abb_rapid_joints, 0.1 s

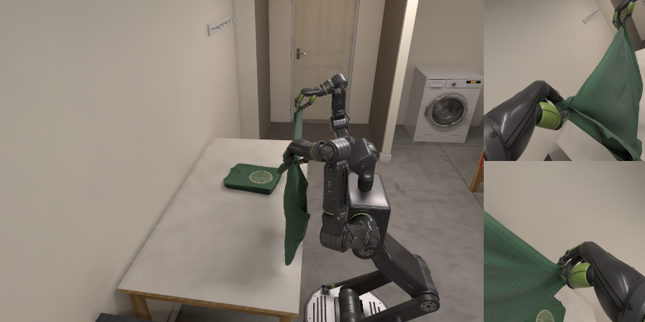R joints 158 54 -75 83 -82 102 -152, 321 -290 611, 48 9 -87, 86 16 49, 0, tips 17 50 120, 27 59 126, 4 56 124, -12 52 122, -28 54 109. L joints 141 48 -51 68 110 -105 7, 316 266 621, 34 -32 -89, -64 61 -46, 0, tips 16 -44 122, 16 -60 125, 4 -56 125, -13 -52 122, -27 -53 109. Torso joints 317. Base. Camera 276 1284 1201, 20 -85 -49, -98 -19 -6
T_ROB_R: MoveAbsJ [157.6,53.5,-74.7,83.4,-82.3,101.6,-152.1], vmax, fine, tool0;
T_ROB_R: g_MoveTo 0.0;
T_ROB_R: Set_thumb [17.2,49.7,120.4];
T_ROB_R: Set_index [26.9,58.7,125.8];
T_ROB_R: Set_middle [4.2,55.6,124.1];
T_ROB_R: Set_ring [-12.3,52.1,121.8];
T_ROB_R: Set_little [-27.6,53.8,109.0];
T_ROB_L: MoveAbsJ [140.5,47.9,-50.6,68.0,110.0,-105.4,6.9], vmax, fine, tool0;
T_ROB_L: g_MoveTo 0.0;
T_ROB_L: Set_thumb [15.8,-43.5,121.9];
T_ROB_L: Set_index [16.1,-59.7,125.3];
T_ROB_L: Set_middle [4.2,-56.1,125.1];
T_ROB_L: Set_ring [-12.9,-51.5,121.8];
T_ROB_L: Set_little [-27.1,-53.1,108.8];
Set_torso [316.8];
Set_base [0.0,0.0,0.0];

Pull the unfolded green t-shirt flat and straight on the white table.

T_ROB_R: Set_thumb [19.4,72.6,107.0];
T_ROB_R: Set_index [20.0,38.2,116.8];
T_ROB_R: Set_middle [4.6,48.5,120.6];
T_ROB_R: Set_ring [-12.3,52.7,121.8];
T_ROB_L: MoveAbsJ [140.6,47.9,-50.6,68.0,110.0,-105.4,6.9], vmax, fine, tool0;
T_ROB_L: Set_thumb [19.3,-70.9,106.9];
T_ROB_L: Set_index [19.6,-38.7,117.0];
T_ROB_L: Set_middle [4.7,-46.8,120.7];
T_ROB_L: Set_ring [-12.9,-52.3,121.8];
T_ROB_L: Set_little [-27.5,-53.6,108.9];
Set_base [-0.2,0.0,0.0];
